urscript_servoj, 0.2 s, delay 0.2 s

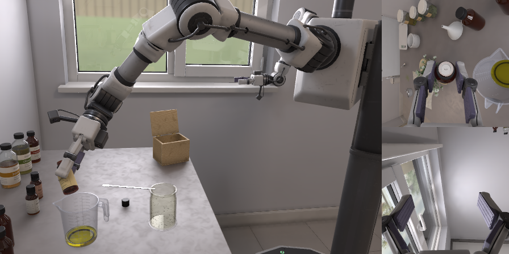R joints 115 45 108 99 -69 1, 580 -327 1009, 77 63 -7, -63 78 7, 96. L joints 126 60 80 -112 -62 64, 414 814 967, -18 76 -63, 51 -48 -72, 31. Torso joints 729. Camera -195 1217 1311, 53 -79 -31, -82 -57 4
servoj([2.0040, 0.7842, 1.8917, 1.7362, -1.2053, 0.0128]) # right
rq_move(0) # right
servoj([2.2013, 1.0533, 1.3951, -1.9461, -1.0864, 1.1121]) # left
rq_move(173) # left
set_torso([0.729])

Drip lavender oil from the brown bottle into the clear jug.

servoj([2.0034, 0.7834, 1.8910, 1.7374, -1.2053, 0.0133]) # right
servoj([2.2947, 1.1986, 1.5112, -2.2277, -1.0848, 0.6975]) # left
rq_move(255) # left
